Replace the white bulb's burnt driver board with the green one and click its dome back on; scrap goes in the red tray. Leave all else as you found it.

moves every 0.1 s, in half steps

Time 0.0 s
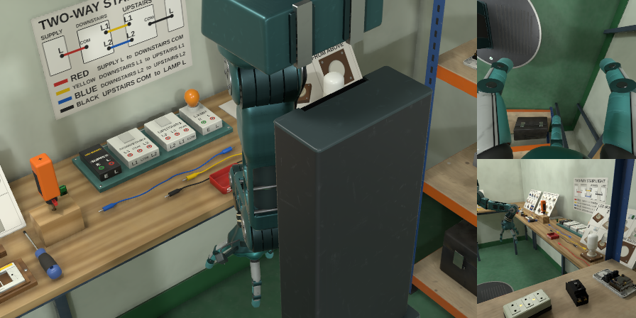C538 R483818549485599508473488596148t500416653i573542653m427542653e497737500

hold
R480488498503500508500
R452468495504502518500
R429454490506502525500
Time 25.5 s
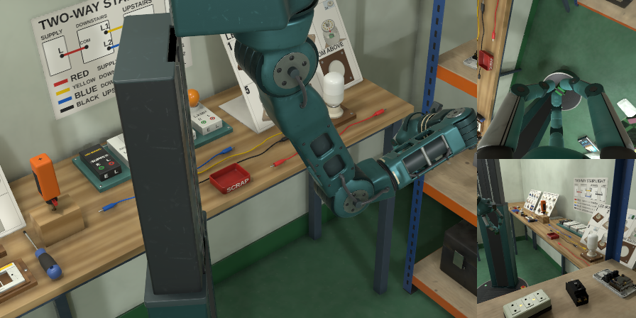C538 R574767573482594530549535420013t500488652i514508652m486508652e534731516

B505500509
B506500511
B508500512
B509500514
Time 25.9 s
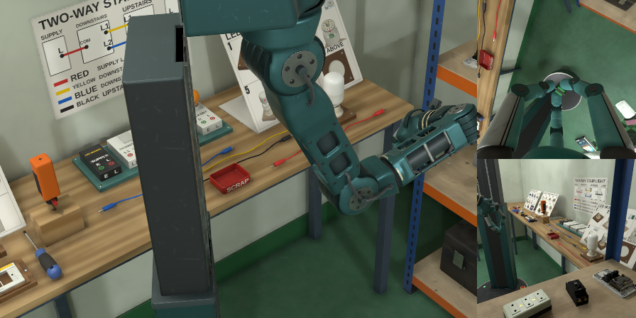C538 R575767576481594529551535421013t500488652i514508652m486508652e536731518

B509500515
B510500516
B510500516
B511500517
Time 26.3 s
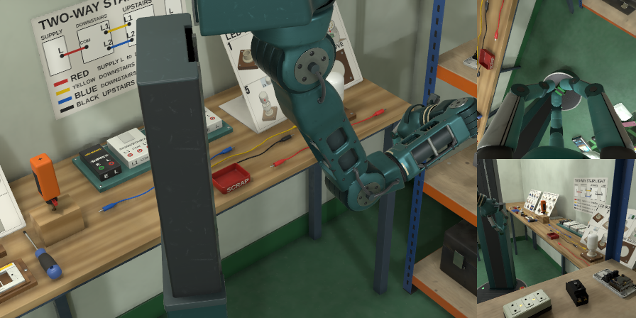C538 R576767581480594528555535424013t500488652i514508652m486508652e539731520

B510500516
B510500516
B509500514
B508500513
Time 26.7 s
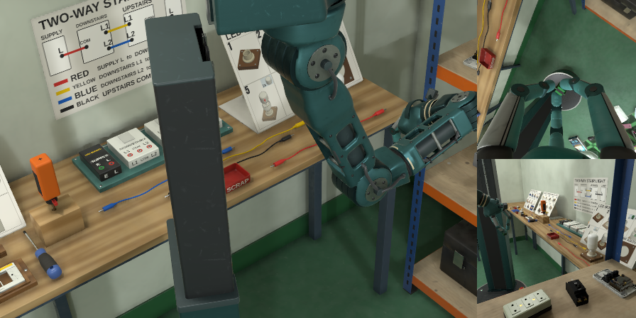C538 R576767585478594527558535426013t500488652i514508652m486508652e543731523

B507500511
B506500509
B504500506
B502500504
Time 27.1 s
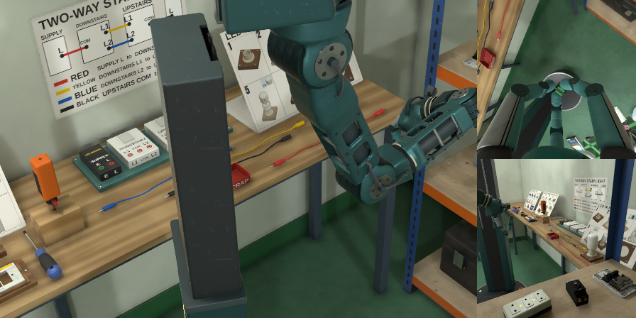C538 R577767588478594527560535428013t500488652i514508652m486508652e545731525

hold
B504500505
B509500513
B514500523
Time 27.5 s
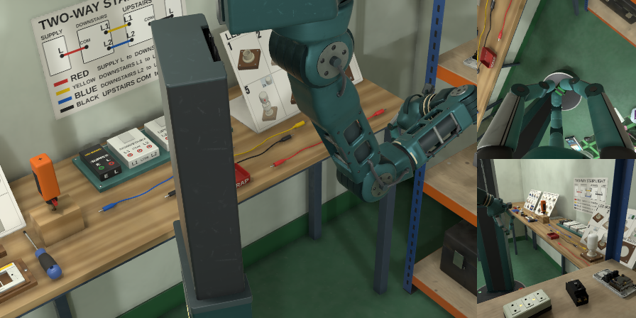C538 R576767590477594526562535430013t500488652i514508652m486508652e546731526

R503502503 B519500532
B525501540
B531501549
B535502555
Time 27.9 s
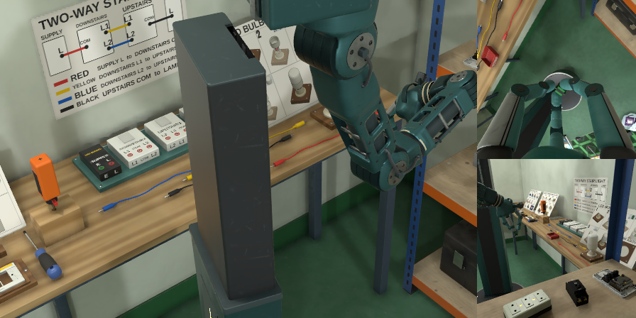C538 R576767602474594523570535438013t500488652i514508652m486508652e553731534

B539502562
B543503567
B547503573
R501502504 B549503576
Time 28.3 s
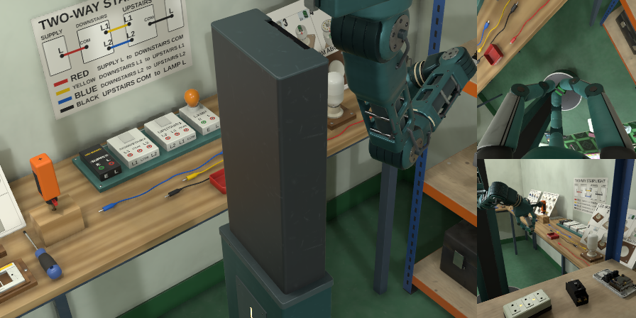C538 R573767621470594518581535453013t500488652i514508652m486508652e564731549

B550504579
R499500503500498500500 B552504582
B553504582
B553504582
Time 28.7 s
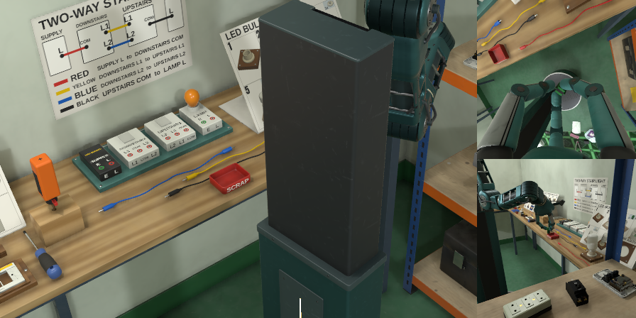C538 R563767643466594509590535475013t500488652i514508652m486508652e572731571

B552504583
B551504581
B550504577
B547504573
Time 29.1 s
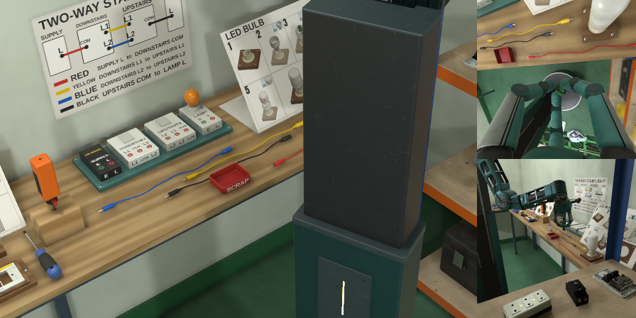C538 R549767661465594501594535497013t500488652i514508652m486508652e575731593

B544503568
B541503562
B537503556
B533502550
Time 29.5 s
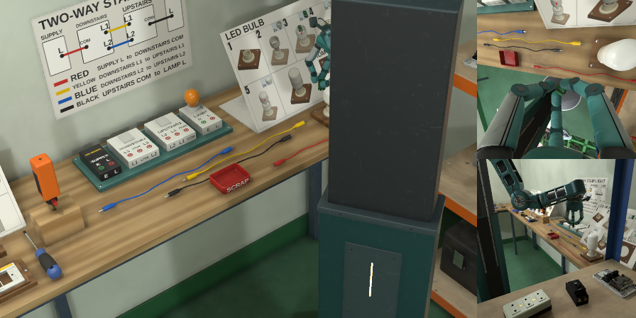C538 R536767672466594494592535515013t500488652i514508652m486508652e573731611

B528502541
B522502533
R501498497 B516501526
B511501516
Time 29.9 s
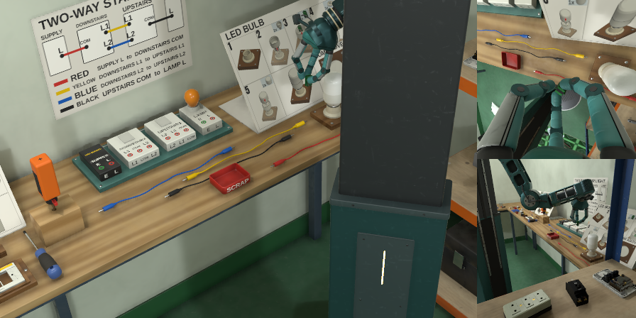C538 R529767677466594491591535523013t500488652i514508652m486508652e571731621

R501498497500502500500 B505501509
hold
hold
hold
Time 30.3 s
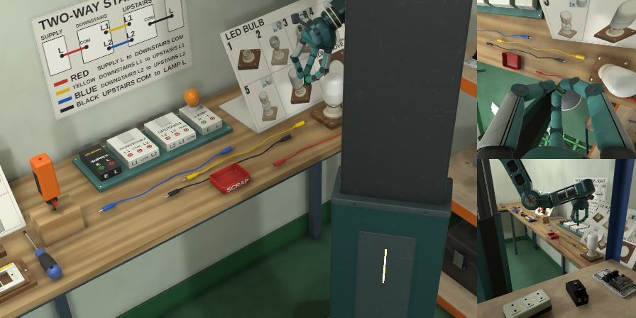C538 R528767678466594491591535523013t500488652i514508652m486508652e571731622

hold
hold
hold
hold
hold
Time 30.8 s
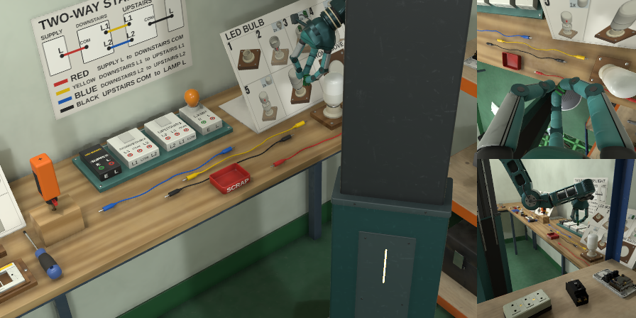C538 R528767678466594491591535523013t500488652i514508652m486508652e571731622

R490516489500494500500
R478536478500488500500
R466556467500482500500
R458568461500478500500
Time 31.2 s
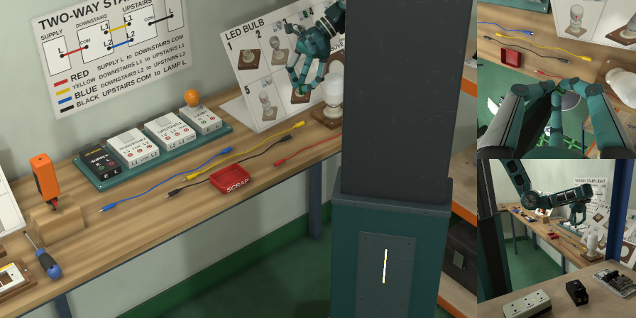C538 R524774673467594488589535531013t500488652i514508652m486508652e569732621

R452576457502476499500
R454578456502474499500
R460574463500476500500
R470568474500480500500
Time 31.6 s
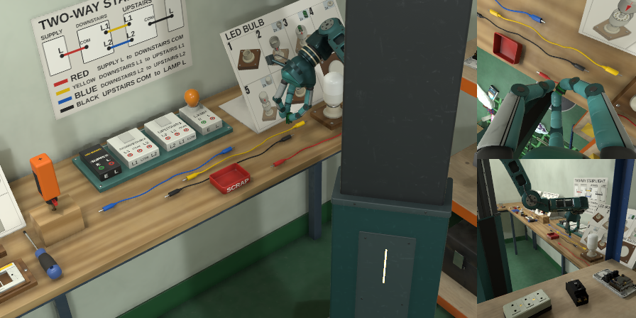C538 R514791664470594483582534546013t500488652i514508652m486508652e565732620

R482564483500482500500
R491562490501484502500
R495554497501486502500
R497544499502490499500
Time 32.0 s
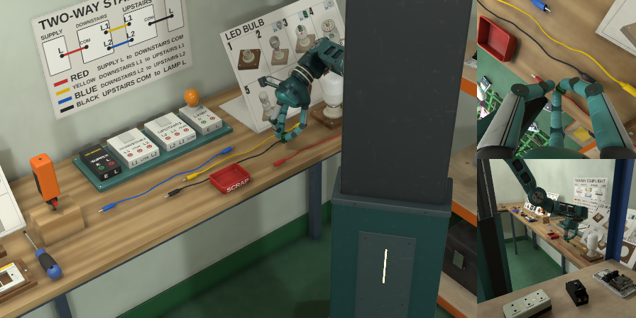C538 R511804662472594479575535556013t500488652i514508652m486508652e561728627

R500528500502494499500
R502518499
R502512499
R500510500
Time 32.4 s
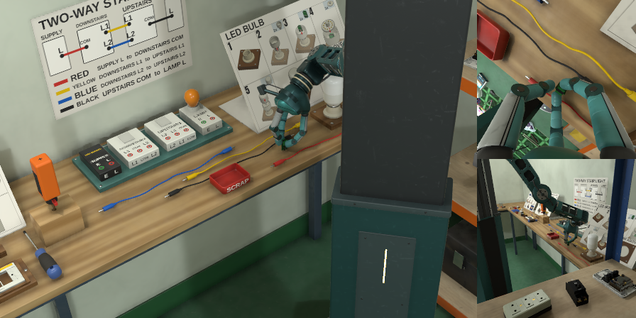C538 R511809662473594479574534558013t500488652i514508652m486508652e559725631

R500506500
hold
Rt500499500
Rt500496501i501500500m499500500
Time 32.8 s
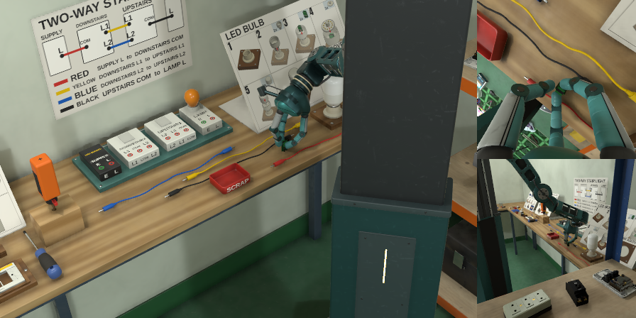C538 R511810662473594479574534558013t500488652i514508652m486508652e559725632

Rt500493501i502501500m497501500
Ri503502501
Ri502501500
hold
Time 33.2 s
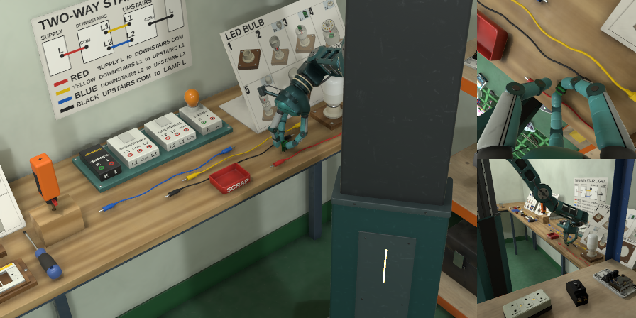C538 R511809662473594479574534558021t500481653i516509652m484509652e559725632

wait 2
R500498500t500496500i504502500m496502500
R500494500t500497500i503502500m497502500
R500476500t500492500i507504500m493504500
R501458502t500498500i502501500m498501500
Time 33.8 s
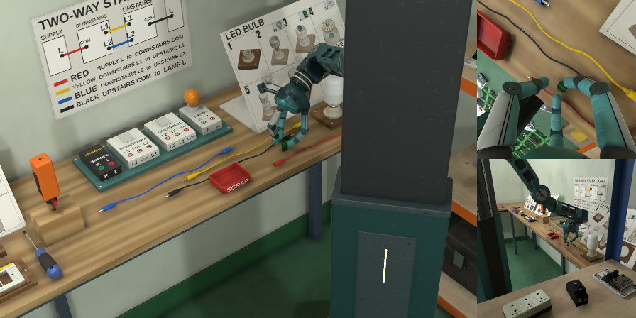C538 R511806662473594479574534558032t500476653i521512652m479512652e560726630

R509440510506500498500t500493500i506503500m494503500
R523428520514500498500t500498500i502501500m498501500
R538422534526500496500t500492500i507504500m493504500
R550422544534500493500t500498500i502501500m498501500
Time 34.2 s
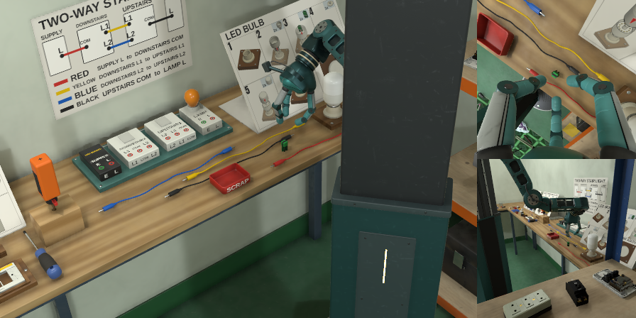C538 R517791667475597493575524562042t500470653i525515652m475515652e564731621

R554422549535500493500t500493500i506504500m494504500
R555426551537500492500t500498500i502501500m498501500
R553434552537502492500t500493500i507504500m493504500
R554444554537502492500t500498500i502501500m498501500
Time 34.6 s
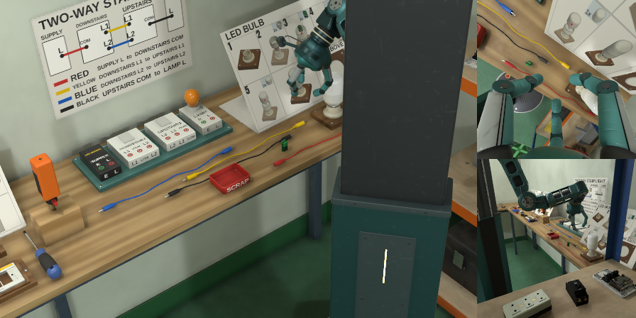C538 R529775679481596520576502565054t500465653i530517652m470517652e568733617

R562458560537500492500t500493500i506504500m494504500
R570470565537500492500t500498500i502501500m498501500
R571488567535500493500t500493500i507504500m493504500
R565506563534500493500t500498500i502501500m498501500
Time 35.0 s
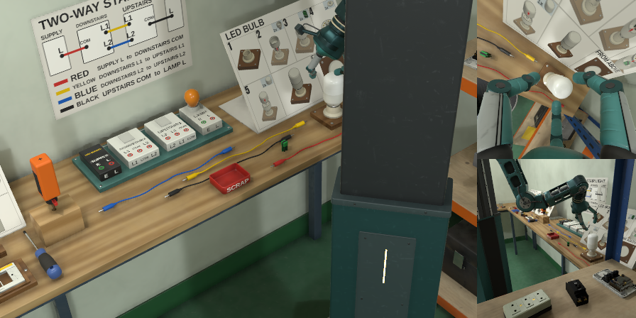C538 R544770693485588544575481563065t500459653i535520652m465520652e572734616

R549526547525500494500t500493500i506504500m494504500
R530540528515502495500t500498500i502501500m498501500
R513550513t500493500i506504500m493504500
R506556504502500499500t500498500i502501500m498501500
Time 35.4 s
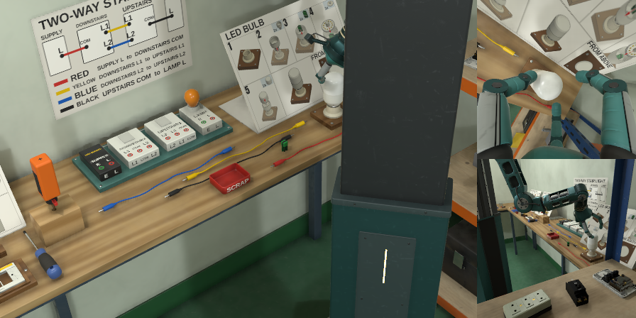C538 R549779699488584553575473560075t500454653i539523652m460523652e573734614

R500554500t500493500i506504500m494504500
R499546498i505503500
R499528498
hold
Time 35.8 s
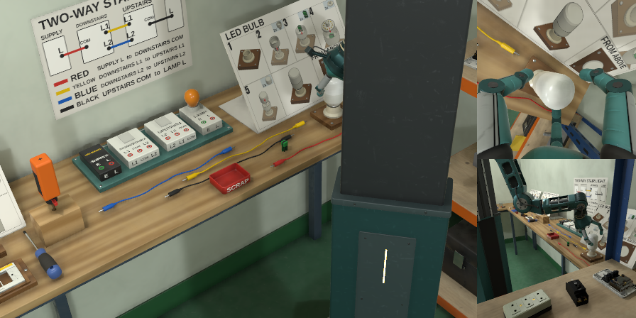C538 R549787699487584553575473561086t500449653i544526652m456525652e573734613

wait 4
R501498502
hold
R501500502
hold
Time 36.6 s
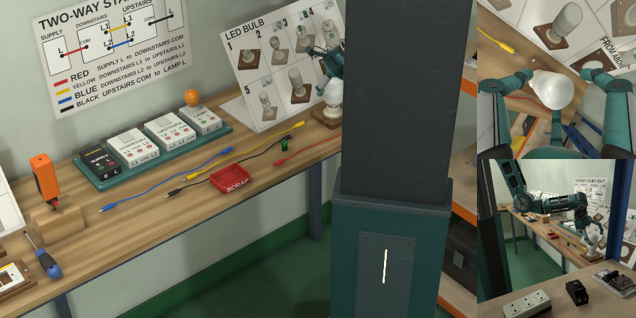C538 R549787699487584553575473561087t500448653i545526652m456526652e573734614

hold
R500504500
R502508499t500503500i498499500m503499500
R502508499t500505500i496497500m504497500
hold
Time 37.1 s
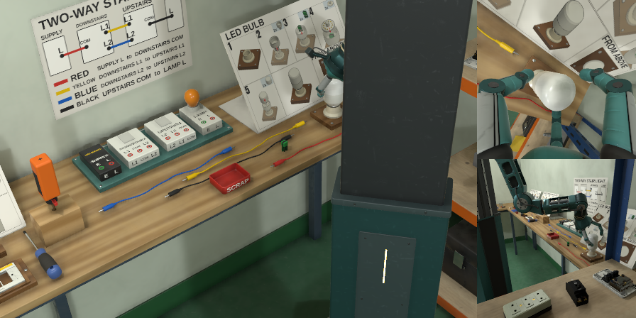C538 R550788699487584553575473561083t500451653i544525652m457525652e574734614

Rt500505500i496498500m504498500
Rt500505500i496498500m504498500
Rt500505500i496498500m504498500
Rt500505500i496498500m504498500
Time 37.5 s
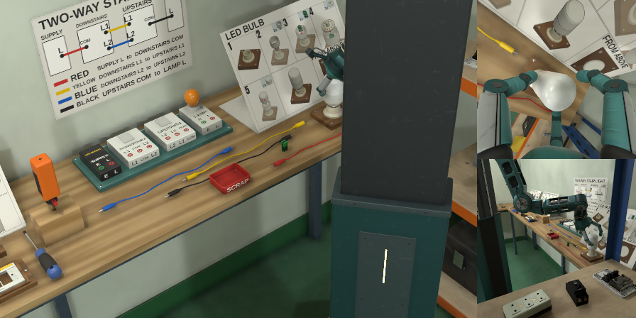C538 R550788699487584553575473561072t500457653i539523652m462522652e574734614

Rt500505500i496498500m504498500
Rt500506500i496498500m504498500
Rt500506500i496497500m504498500
Rt500501500i496497500m504498500
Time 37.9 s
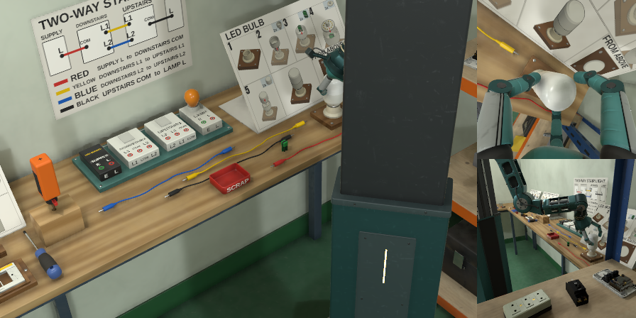C538 R550788699487584553575473561062t500462653i535520653m466520652e574734614

Ri496497500m504498500
Ri496497500m499500500
Rt500503499i499499500m501499500
Rt500514496i487492495m514492495
Rt500524492i475485489m527484489
Rt500530488i467481482m534480482
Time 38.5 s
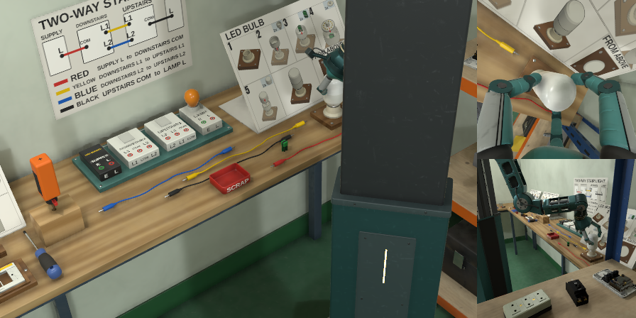C538 R550788699488584553575473561056t500463652i530518652m468518652e573734614

Ri468482483
hold
R502498499t500528489i469482484
R502492499m533480483
R501484497
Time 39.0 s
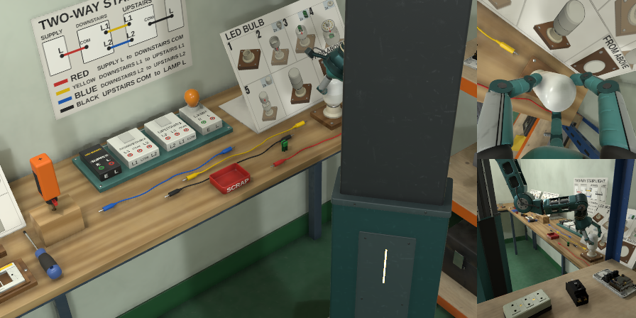C538 R549788699488585552575474561054t500464652i529517652m468518652e573734614

R502476499502502499500
R503472497
R509466503501506502500
R524462515501510502500t500525490i474485486m532481483
